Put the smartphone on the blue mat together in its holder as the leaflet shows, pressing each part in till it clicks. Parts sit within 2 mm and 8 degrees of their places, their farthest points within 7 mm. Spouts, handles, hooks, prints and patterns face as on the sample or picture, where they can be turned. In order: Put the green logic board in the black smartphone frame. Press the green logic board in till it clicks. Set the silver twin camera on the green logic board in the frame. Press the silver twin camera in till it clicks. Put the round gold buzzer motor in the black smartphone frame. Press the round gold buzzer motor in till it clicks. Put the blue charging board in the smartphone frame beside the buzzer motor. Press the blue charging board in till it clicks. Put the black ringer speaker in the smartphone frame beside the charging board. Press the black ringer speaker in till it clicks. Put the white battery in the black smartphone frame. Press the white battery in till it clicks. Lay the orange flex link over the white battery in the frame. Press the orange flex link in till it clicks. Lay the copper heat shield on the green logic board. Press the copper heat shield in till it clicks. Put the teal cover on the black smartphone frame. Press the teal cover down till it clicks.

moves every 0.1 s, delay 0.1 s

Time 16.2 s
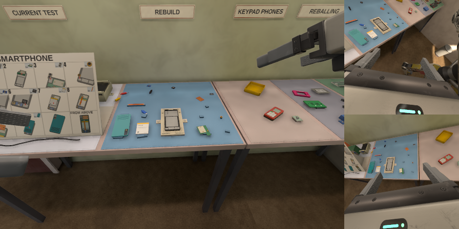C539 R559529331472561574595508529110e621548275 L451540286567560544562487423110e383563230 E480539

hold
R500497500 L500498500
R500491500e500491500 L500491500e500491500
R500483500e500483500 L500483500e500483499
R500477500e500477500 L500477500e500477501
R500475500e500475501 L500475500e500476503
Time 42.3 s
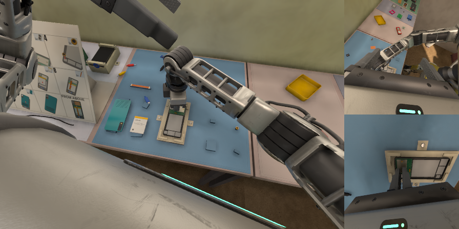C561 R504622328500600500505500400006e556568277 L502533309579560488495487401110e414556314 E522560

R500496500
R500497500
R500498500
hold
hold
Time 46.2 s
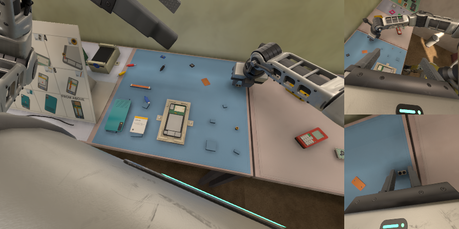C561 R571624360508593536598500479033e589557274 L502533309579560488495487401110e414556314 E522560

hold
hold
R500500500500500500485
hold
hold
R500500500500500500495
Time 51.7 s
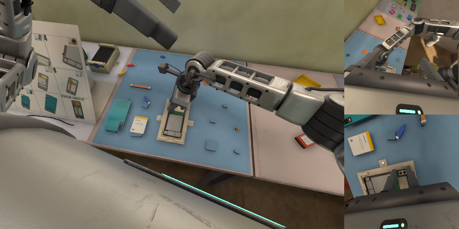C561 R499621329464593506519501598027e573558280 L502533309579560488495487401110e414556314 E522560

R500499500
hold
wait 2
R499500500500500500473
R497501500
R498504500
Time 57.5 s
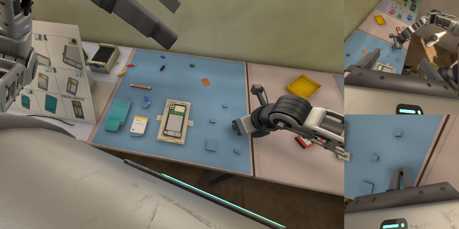C561 R558623310489595530593500536009e615558244 L502533309579560488495487401110e414556314 E522560

hold
R501500500501500500497
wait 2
R501497500
R499493500
R494489500
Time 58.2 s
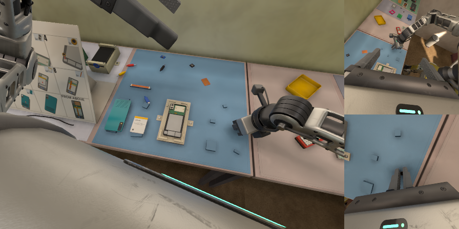C561 R558623309489594531593500536009e616558244 L502533309579560488495487401110e414556314 E522560

R487486499e498495510
R475484498499501500500
R462485497
R448488497500501499500
R440492496
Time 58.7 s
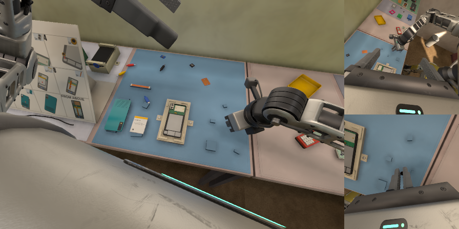C561 R547615309489595530594500535009e612557251 L502533309579560488495487401110e414556314 E522560

R437498495500501500500
R437502495
R437506495500501500500
R440509496500501501500
R449509497
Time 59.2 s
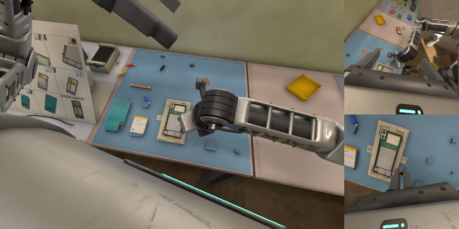C561 R513614306490595530594499533009e588566269 L502533309579560488495487401110e414556314 E522560

R461509497
R475507498
R486506499
R494503500
hold
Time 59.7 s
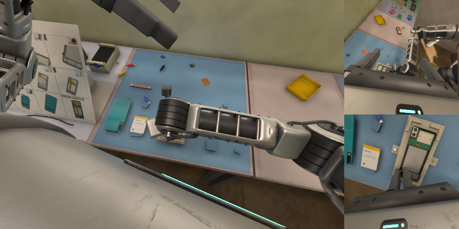C561 R495619304490595531594499533009e571571273 L502533309579560488495487401110e414556314 E522560

hold
R501502500
R501504500501501501500
R501504500
R500503499
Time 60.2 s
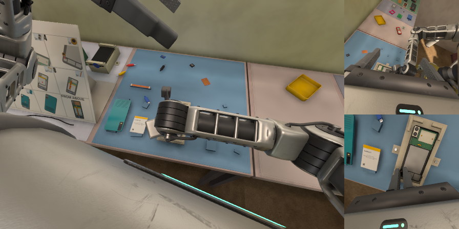C561 R494620305489594531595500532009e571571273 L502533309579560488495487401110e414556314 E522560

hold
R500501500
hold
hold
R500500500500500500506
hold
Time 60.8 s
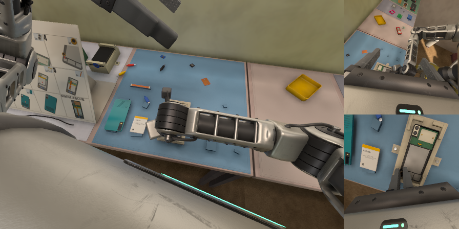C561 R495621304489594532595500532009e571572272 L502533309579560488495487401110e414556314 E522560

hold
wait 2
R500499500
hold
R500498500
hold
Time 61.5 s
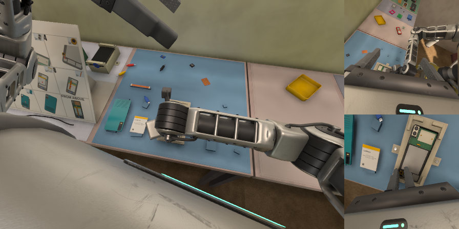C561 R495621304489594532595500532015e571572272 L502533309579560488495487401110e414556314 E522560

R500499500
hold
hold
R501500501500500500485
R504500502
R507500503
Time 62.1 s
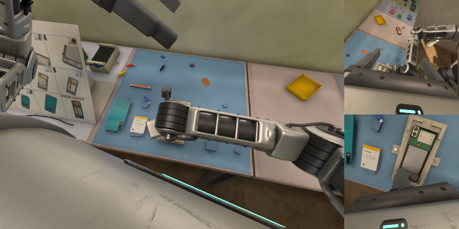C561 R495620305489594532595500532000e571572272 L502533309579560488495487401110e414556314 E522560

R507500503
R506500502
R504500502
R502502501
R501504500
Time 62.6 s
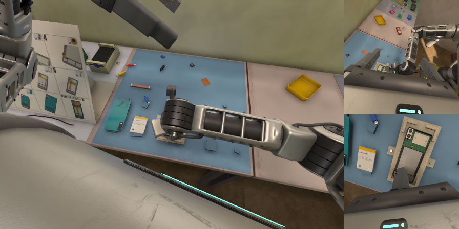C561 R498620306489594532595500532000e574571272 L502533309579560488495487401110e414556314 E522560

R499503500
R498501500
R497500500
R497500500
hold
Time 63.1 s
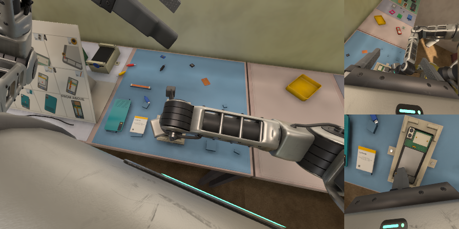C561 R497621306489594532595500532000e573571272 L502533309579560488495487401110e414556314 E522560

hold
hold
R500498500
R500497500
R500497500
